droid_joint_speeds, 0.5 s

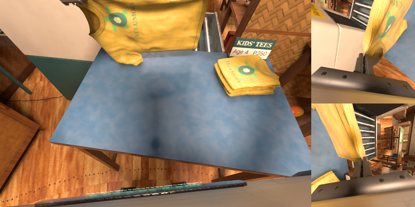R joints 101 43 -94 88 -118 62 -37, 646 -222 294, 73 0 -68, 68 0 73, 4. L joints 104 36 -99 87 -118 62 -30, 648 173 295, 73 0 -68, -68 0 -73, 4. Torso joints 439. Base. Head -5 57. Camera 110 -6 479, 54 -5 -84, -9 -100 0

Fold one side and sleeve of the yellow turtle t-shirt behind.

[-0.10, 0.19, -0.05, 0.39, -0.14, 0.06, 0.23, 1.00, -0.09, 0.17, -0.05, 0.39, -0.14, 0.07, 0.24, 0.99, 0.000, 0.000, 0.000, 0.000, 0.00, 0.00]
